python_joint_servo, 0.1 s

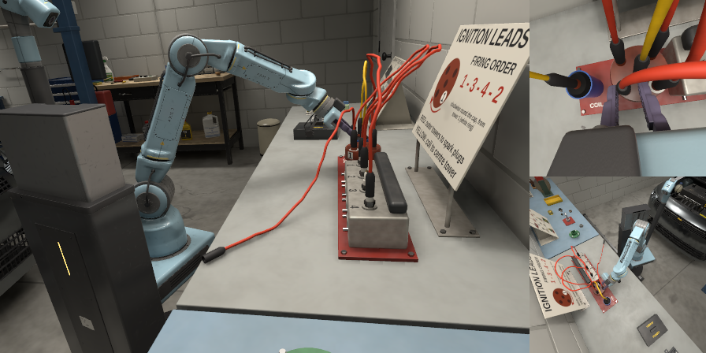R joints 57 19 10 100 -59 31 55, 404 -490 133, 21 -70 -69, -96 -29 1, 26. Torso joints 300. Base. Camera -602 -761 409, 81 46 -37, 46 -88 -9
arm.servo_j([0.996, 0.325, 0.169, 1.741, -1.031, 0.541, 0.968])
arm.gripper.move(0.026)
torso.move(0.300)
base.move(0.000, 0.000, 0.000)

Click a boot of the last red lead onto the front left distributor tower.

arm.servo_j([1.021, 0.264, 0.210, 1.767, -0.958, 0.594, 0.865])
arm.gripper.move(0.029)
